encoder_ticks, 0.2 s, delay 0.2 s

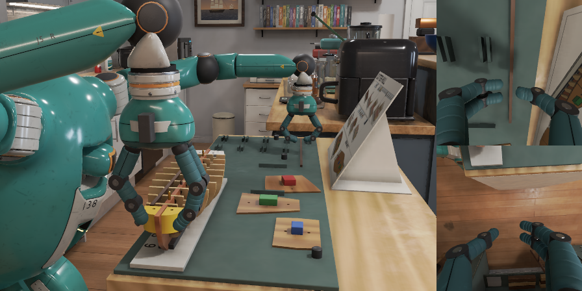R joints 114 108 -69 98 108 -103 20, 435 -466 166, 2 1 -100, 100 0 2, 34, tips 0 -26 145, 12 25 146, -12 25 147. L joints 113 76 -85 56 -77 91 2, 611 465 54, 0 0 -100, 100 -4 0, 18, tips 0 18 130, 12 -17 131, -12 -17 131. Torso joints 381. Base. Camera 596 -1004 384, -16 96 -23, 99 16 0
3345,3279,1263,3163,3280,871,2271,34,0,-26,145,12,25,146,-12,25,147,3334,2912,1084,2681,1168,3080,2075,18,0,18,130,12,-17,131,-12,-17,131,381,0,0,2048

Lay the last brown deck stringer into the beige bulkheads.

3345,3278,1263,3163,3280,871,2271,34,0,-26,145,12,26,146,-12,25,147,3331,2903,1082,2653,1167,3079,2080,18,0,18,130,12,-16,131,-12,-16,131,381,0,0,2048
